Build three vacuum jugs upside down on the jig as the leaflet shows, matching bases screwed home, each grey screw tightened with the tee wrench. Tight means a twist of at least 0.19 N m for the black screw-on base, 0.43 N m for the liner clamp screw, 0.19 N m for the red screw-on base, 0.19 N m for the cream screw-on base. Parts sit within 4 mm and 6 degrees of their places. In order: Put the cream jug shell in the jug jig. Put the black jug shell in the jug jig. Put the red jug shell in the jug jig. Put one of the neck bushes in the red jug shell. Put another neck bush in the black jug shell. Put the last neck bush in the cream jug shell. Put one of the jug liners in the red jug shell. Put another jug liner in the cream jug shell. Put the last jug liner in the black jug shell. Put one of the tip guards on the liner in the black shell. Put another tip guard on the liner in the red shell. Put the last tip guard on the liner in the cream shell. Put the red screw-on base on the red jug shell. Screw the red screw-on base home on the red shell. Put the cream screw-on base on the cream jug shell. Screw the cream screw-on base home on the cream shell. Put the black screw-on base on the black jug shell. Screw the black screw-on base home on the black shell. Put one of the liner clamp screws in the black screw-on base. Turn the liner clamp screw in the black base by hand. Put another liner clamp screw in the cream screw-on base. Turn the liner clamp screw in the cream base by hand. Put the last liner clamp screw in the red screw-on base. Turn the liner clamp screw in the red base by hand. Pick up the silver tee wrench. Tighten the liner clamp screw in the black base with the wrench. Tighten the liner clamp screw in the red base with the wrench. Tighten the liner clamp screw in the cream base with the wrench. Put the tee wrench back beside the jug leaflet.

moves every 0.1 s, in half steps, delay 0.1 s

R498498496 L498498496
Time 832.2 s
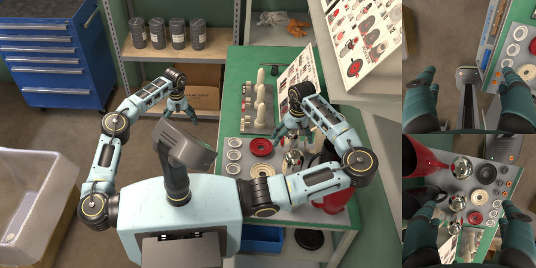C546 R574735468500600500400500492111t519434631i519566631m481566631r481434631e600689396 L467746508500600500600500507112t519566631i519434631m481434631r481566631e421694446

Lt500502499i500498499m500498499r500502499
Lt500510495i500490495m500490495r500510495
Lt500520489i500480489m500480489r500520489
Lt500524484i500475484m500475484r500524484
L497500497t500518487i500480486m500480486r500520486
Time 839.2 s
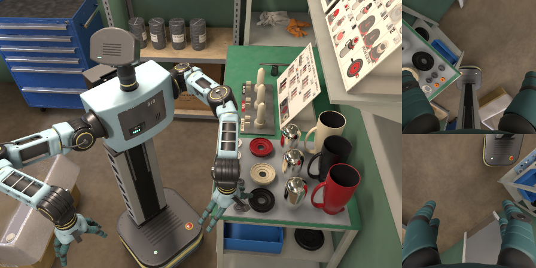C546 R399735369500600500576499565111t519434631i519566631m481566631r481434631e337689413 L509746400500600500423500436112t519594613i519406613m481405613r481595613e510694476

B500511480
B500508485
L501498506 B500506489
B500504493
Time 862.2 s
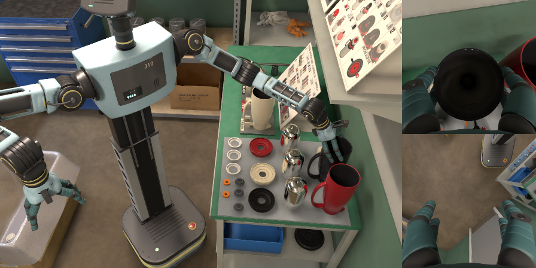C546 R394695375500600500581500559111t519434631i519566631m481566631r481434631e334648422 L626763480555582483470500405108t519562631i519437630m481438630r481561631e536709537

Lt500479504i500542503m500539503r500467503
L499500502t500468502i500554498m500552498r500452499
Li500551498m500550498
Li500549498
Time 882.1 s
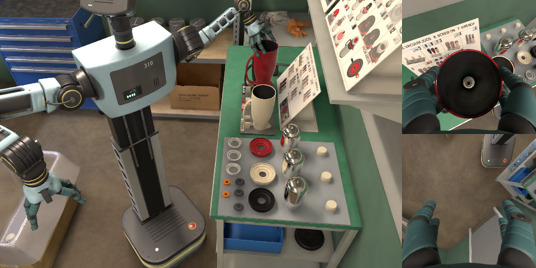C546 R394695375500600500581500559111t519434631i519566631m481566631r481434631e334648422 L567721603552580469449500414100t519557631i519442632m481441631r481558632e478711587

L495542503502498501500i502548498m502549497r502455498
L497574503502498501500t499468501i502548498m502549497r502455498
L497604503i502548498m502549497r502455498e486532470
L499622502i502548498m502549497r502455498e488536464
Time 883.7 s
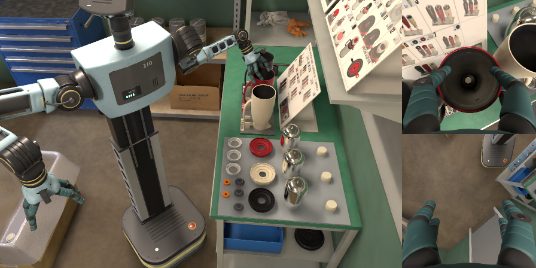C546 R393695375500600500581499559111t519434631i519566631m481566631r481434631e334648422 L566760603551580470449500414068t519544633i519460635m481440631r481561631e475720577

L498448499t500531492i500464491m500493498r500512495
L497436497t500534488i500456487m500497499r500503499e500490510
L498444499t500537485i500448482
L500464500t500540482i500442477r500497502
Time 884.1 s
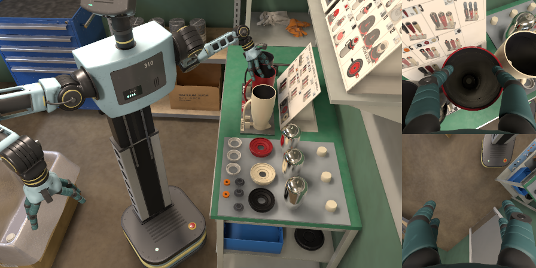C546 R394695375500600500581500559111t519434631i519566631m481566631r481434631e334648422 L566754603551581470449500414069t518550636i519465637m481431629r481573627e474719579

Lt500541479i500436471
Lt500517490i500464481
Lt500491505i500506502
Lt500482510i500519512
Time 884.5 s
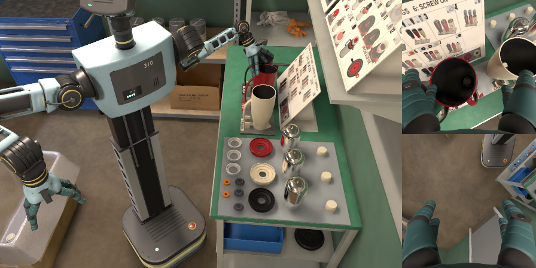C546 R394695375500600500581500559111t519434631i519566631m481566631r481434631e334648422 L566749603551581470449500414112t518589618i519409616m481430629r481571629e475718580

Lt500485508i500518511
Li500511506
hold
hold
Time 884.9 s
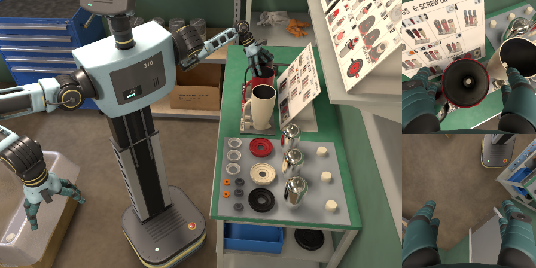C546 R393695375500600500581500559111t519434631i519566631m481566631r481434631e334648422 L566749603551580470449500414112t518571629i519427628m481430629r481570629e475718580

hold
hold
hold
hold
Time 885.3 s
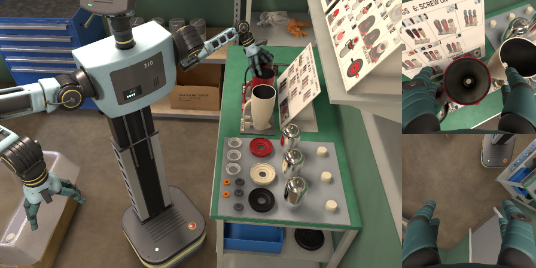C546 R394695375500600500581500559111t519434631i519566631m481566631r481434631e334648422 L566749603551580470449500414112t518570629i519430629m481430629r481570629e475718580

hold
hold
hold
hold
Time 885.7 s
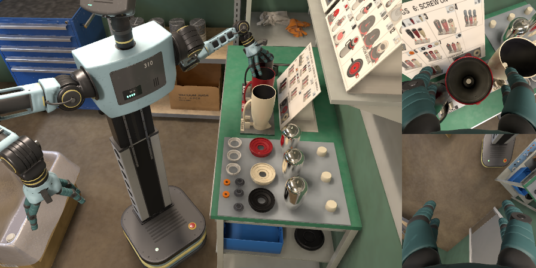C546 R394695375500600500581500559111t519434631i519566631m481566631r481434631e334648422 L566749603551580470449500414112t518570629i519430629m481430629r481570629e475718580

hold
hold
hold
hold
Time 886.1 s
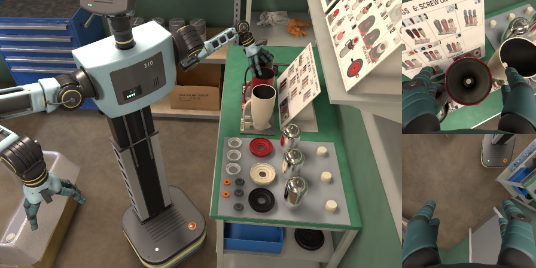C546 R394695375500600500581500559111t519434631i519566631m481566631r481434631e334648422 L566749603551580470449500414112t518570629i519430629m481430629r481570629e475718580

L495494488504504501500t500489502i500510502m500510502r500490502
L483486470509508505500t500486502i500512502m500513502r500487502
L464478437518516510500t500490502i500510502m500510502r500489502
L448474405523526516500t500488500i500514500m500513500r500487500e451498490
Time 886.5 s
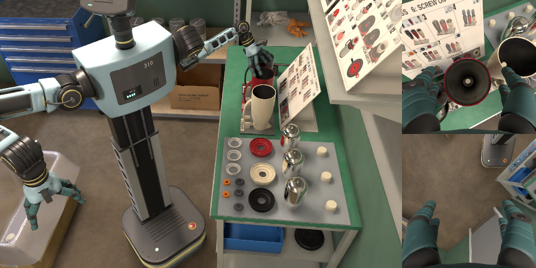C546 R394695375500600500581500559111t519434631i519566631m481566631r481434631e334648422 L565749602550581471447501415109t518561631i519436630m481437631r481563631e474718579

L434482378527534520500t500488500i500513500m500512500r500488500e445498488
L427492365529538524500t500489500i500512500m500511500r500488500e448496488
L424502357530540527500t500498500i500506500m500506500r500494500e454492493
L422506355530542527500t500493500i500513501m500512501r500488501e463488498
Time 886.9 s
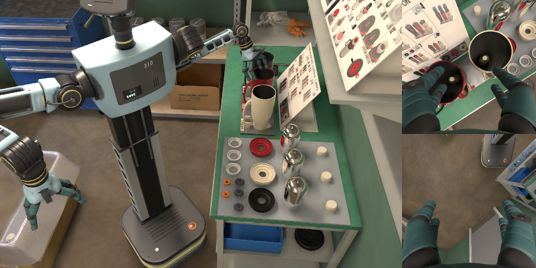C546 R393695375500600500581500559111t519434631i519566631m481566631r481434631e334648422 L556746585538590477435508425080t518547631i519451631m481451631r481549631e465718578

L422510355528544529500t500496500i500505500m500504500r500495500e477488502
L421512357528542529500i500503500m500503500e494490508
L424526362527542527500t500491500i500514499m500514499r500486499e508494512
L431548373525538526500t500499500i500499500m500500499r500501500e520498511
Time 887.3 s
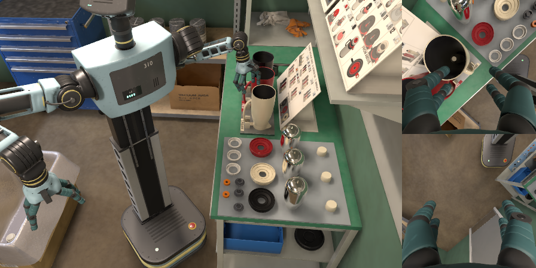C546 R393695375500600500581500559111t519434631i519566631m481566631r481434631e334648422 L543747562520597487418509443068t518543631i519458631m481458632r481542631e460716577

L445586403519530521500r500502500e513502503
L462620433511520515500m500494500e502506494
L475646458505512509500i500497500e494512485
L481656469502510507500e495518478
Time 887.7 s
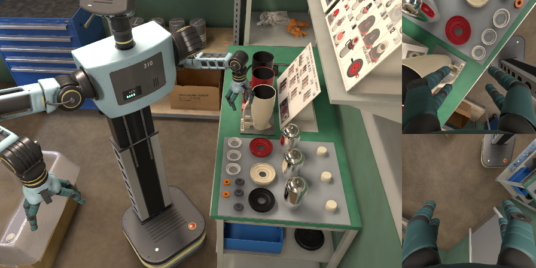C546 R393695375500600500581500559111t519434631i519566631m481566631r481434631e334648422 L533759544507600497409505459066t518541631i519459631m481459631r481540631e462716578

L483660476502508507500r500501500e500524474
L485658477501508506500e509528471
L487646479502508504500e513528469
L487628481502506504500e516526472
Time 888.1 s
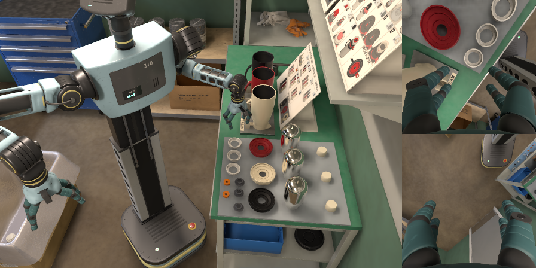C546 R393695375500600500581499559111t519434631i519566631m481566631r481434631e334648422 L531784540502600499407502464067t518542631i519458631m481458631r481542631e462720574

L490596487502506501500e517518483
L494566492e518510494
L497536497500502500500
hold
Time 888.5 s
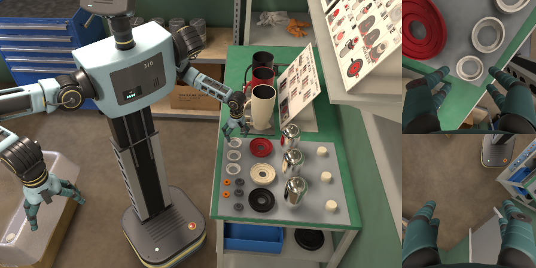C546 R394695375500600500581499559111t519434631i519566631m481566631r481434631e334648422 L529802537500600500406500467067t518542631i519458631m481458631r481542631e465723571

hold
hold
hold
L499510502e506498502
L499522502500498500500e513498506
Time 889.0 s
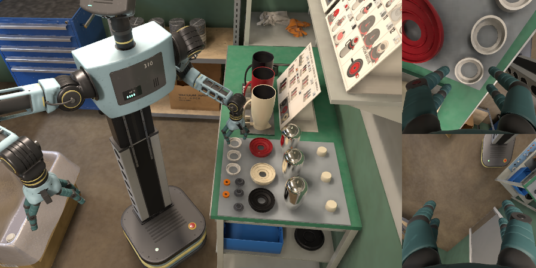C546 R393695375500600500581499559111t519434631i519566631m481566631r481434631e334648422 L529804537500600500406500467067t518542631i519458631m481458631r481542631e466723571

L499536502500496500500e521500509
L502544501e520504504
L502540501
L500532503t500495500i500506500m500505500r500494500
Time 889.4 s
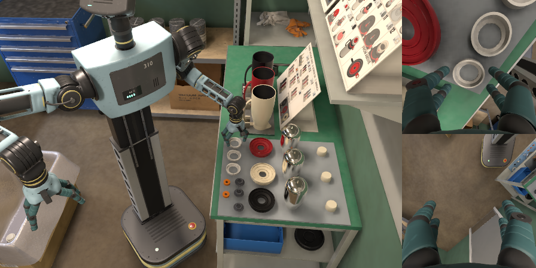C546 R393695375500600500581499559111t519434631i519566631m481566631r481434631e334648422 L529809537500600500406500466067t518542631i519458631m481458631r481542631e468723572

Lt500489500i500512500m500512500r500488500
L499510502500502500500t500493500i500507500m500507500r500493500
Lt500496499i500506499m500506499r500494499
L502502501500504500500t500495498i500511498m500510498r500490498
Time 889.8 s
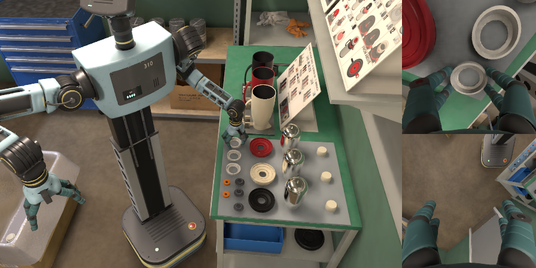C546 R393695375500600500581499559111t519434631i519566631m481566631r481434631e334648422 L529813537500600500406500465054t518535632i519464631m481465631r481535631e469724571

Lt500491498i500516497m500515497r500485497
Lm500514498
Lt500492499
hold
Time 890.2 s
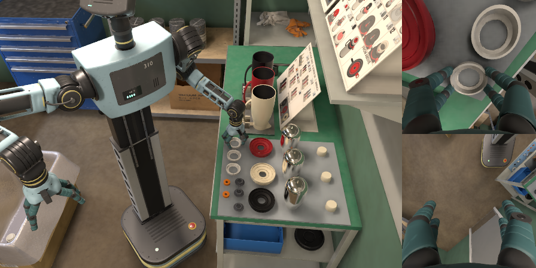C546 R393695375500600500581499559111t519434631i519566631m481566631r481434631e334648422 L529813537500600501406500467052t519534630i519466631m481466631r481534631e470724572

hold
L499482502
L500460503
L505420509e486476527
L510386519e485466537
L514358527e486460543
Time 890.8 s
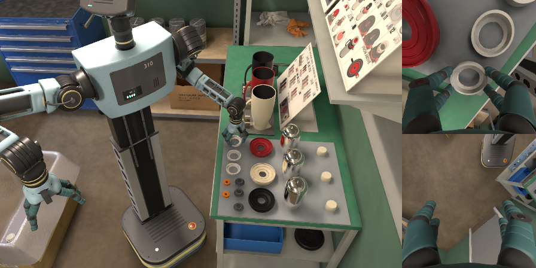C546 R394695375500600500581500559111t519434631i519566631m481566631r481434631e334648422 L529807537500600501406500467052t519534630i519466631m481466631r481534631e469722574

L516344531e492458545
L517338532e497460541
L519336534e505464538
L522338539e513468534
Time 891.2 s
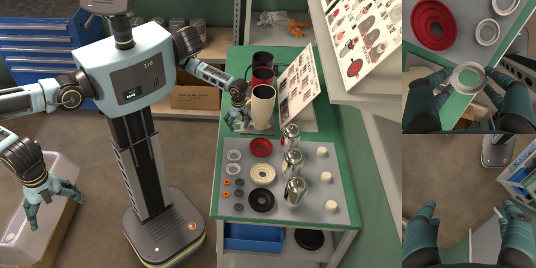C546 R393695375500600500581499559111t519434631i519566631m481566631r481434631e334648422 L531783541501600500406501467052t519534630i519466631m481466631r481534631e467716580

L527344549e521472531
L538358567e530474527
L551378589e536476525
L566412612e539476525
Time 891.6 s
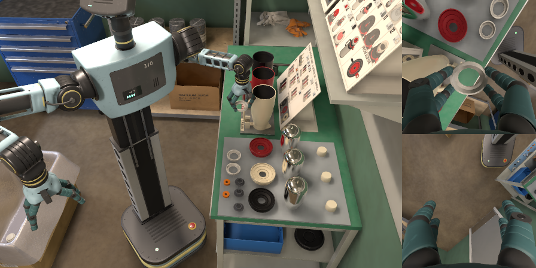C546 R393695375500600501581499559111t519434631i519566631m481566631r481434631e334648422 L536758549501600500406501467052t519534630i519466631m481466631r481534631e469711586

L578444629e544474526
L583472641e545474524
L586488647500500500500e549472522
L587496649e556472520
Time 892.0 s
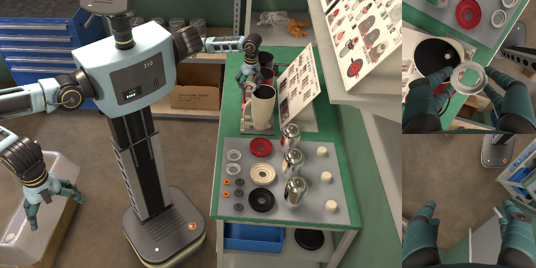C546 R393695375500600501581499559111t519434631i519566631m481566631r481434631e334648422 L547747567500600500405500467052t519534630i519466631m481466631r481534631e476707589

L585502645e563470518
L577510633e562474513
L567516617
L550518588
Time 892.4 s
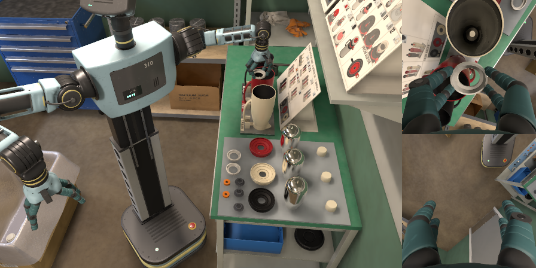C546 R394695375500600500581499559111t519434631i519566631m481566631r481434631e334648422 L560747590499600499405499467052t519534630i519466631m481466631r481534631e485702592

L534516562
L519510534
hold
hold
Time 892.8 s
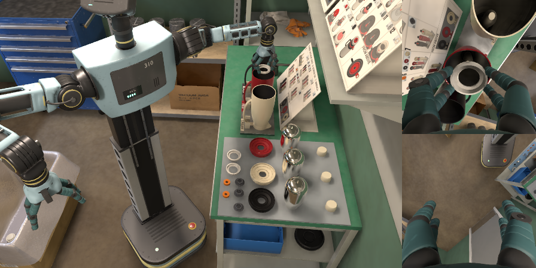C546 R394695375500600500581500559111t519434631i519566631m481566631r481434631e334648422 L567750602499600499406499467052t519534630i519466631m481466631r481534631e492700593

hold
L499500502
hold
L499504502
L497512503
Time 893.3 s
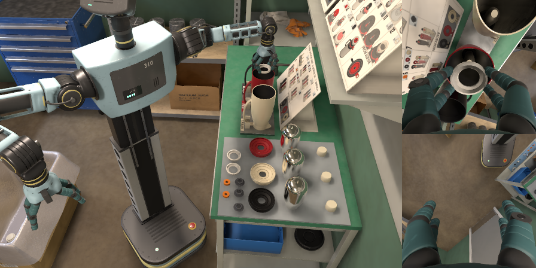C546 R394695375500600500581500559111t519434631i519566631m481566631r481434631e334648422 L568750603500600500406500467052t519534630i519466631m481466631r481534631e492700593

L496522505
L496532505
L497536503
L499534502
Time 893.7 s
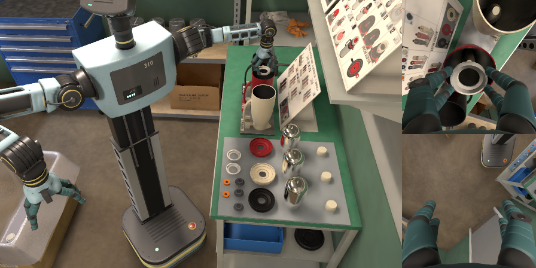C546 R394695375500600500581500559111t519434631i519566631m481566631r481434631e334648422 L567754603500600500406500467052t519534630i519466631m481466631r481534631e492700593

L500526500t500496500i500507499m500506499r500493499
Lt500501500i500499500m500499500r500501500
L498502499500502500500t500502500i500498500m500498500r500502500
L497494500t500503500i500497500m500497500r500503500
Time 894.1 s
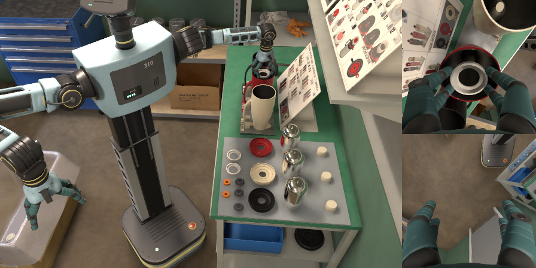C546 R394695375500600500581500559111t519434631i519566631m481566631r481434631e334648422 L568758603500600500406500467054t519535631i519464631m481465631r481536631e492701592

L497480500
L499460502t500501500i500499500m500499500r500501500e500496503
L500454500
L500466500
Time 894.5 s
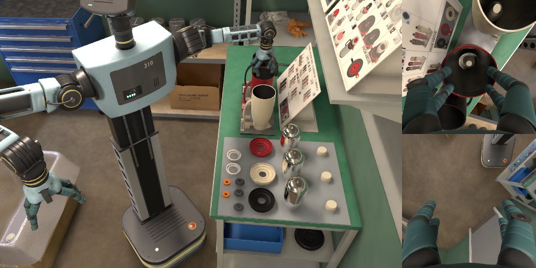C546 R394695375500600500581500559111t519434631i519566631m481566631r481434631e334648422 L567754603500600500405500468058t519537631i519463631m481463631r481537631e492701592

hold
Lm500499500
hold
hold
L491492485t500505500i500495500m500495500r500505500
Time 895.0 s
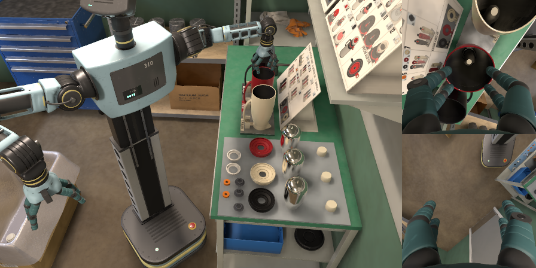C546 R394695375500600500581500559111t519434631i519566631m481566631r481434631e334648422 L567751603500600500405500468058t519537631i519463631m481463631r481537631e492700593

L482484465
L465476429
L449474396
L435482368e446526489
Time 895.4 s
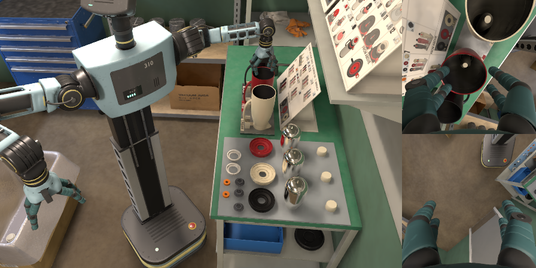C546 R394695375500600500581500559111t519434631i519566631m481566631r481434631e334648422 L564748597500600500405500468067t519541631i519458631m481459631r481542631e489701593

L428490352e449532484
L426498345e457534480
L427502344e465532479
L427504344e477530478
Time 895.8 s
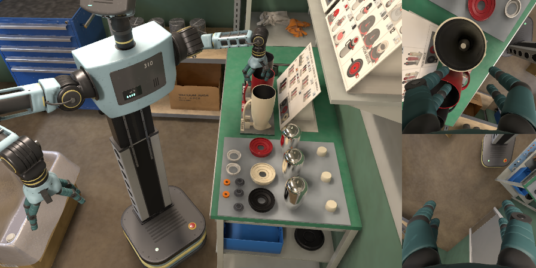C546 R393695375500600500581500559111t519434631i519566631m481566631r481434631e334648422 L553747573501600501405501468068t519542631i519458631m481458631r481542631e481705591

L427510346e487528479
L429536356e491528480
L438566368496498502500e492530478
L447600389e491530477
